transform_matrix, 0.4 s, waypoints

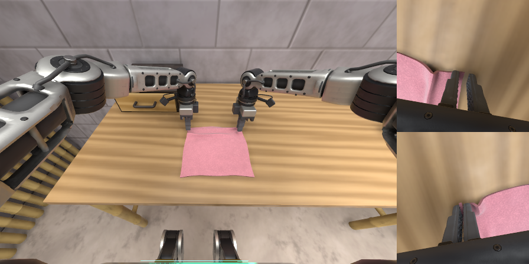R 521 -180 815, -13 1 -99, -99 -1 13, 5. L 531 46 816, -12 0 -99, 99 1 -12, 14. Base. Head 0 48. Camera 118 0 1234, 67 0 -74, 0 -100 0
right matrix: 0.006 -0.991 -0.134 0.521 -1.000 -0.007 0.006 -0.180 -0.007 0.134 -0.991 0.815; gripper: 0.005
left matrix: -0.006 0.993 -0.117 0.531 1.000 0.005 -0.001 0.046 0.000 -0.117 -0.993 0.816; gripper: 0.014
base: 0.000 0.000 0.000
head: 0.001 0.839

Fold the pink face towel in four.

right matrix: 0.006 -0.991 -0.135 0.520 -1.000 -0.007 0.004 -0.181 -0.004 0.135 -0.991 0.812; gripper: 0.007
left matrix: -0.007 0.999 -0.044 0.530 1.000 0.007 -0.001 0.046 -0.001 -0.044 -0.999 0.828; gripper: 0.036
